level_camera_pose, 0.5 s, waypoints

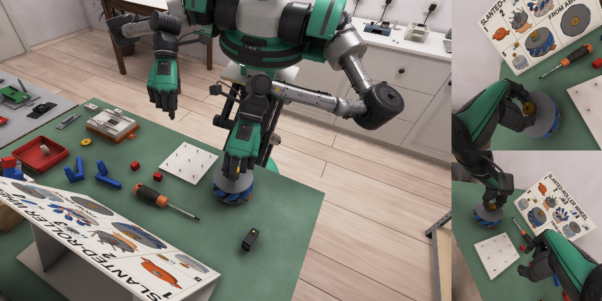R -130 420 590, 0 100 -1, 0 -1 -100, 16, tips 15 25 125, 15 68 126, 6 44 74, -10 41 66, -21 39 59. L 42 496 445, -1 100 0, 31 0 95, 28, tips 15 -26 124, 24 -68 125, 7 -68 125, -10 -40 66, -22 -39 60. Base. Camera 1408, 3 69 72, 100 -4 0
R468605397500600499500499400016t500500500i500500500m500500500r500500500l500500500 L510624361499600500531500595028t500500500i500500500m500500500r500500500l500500500 B500500500

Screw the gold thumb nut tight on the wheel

R468605398500600499500499400016r500500499l500500499 L510624361500600500511500599018t500491498i499505499m499504499r500500499l501500499
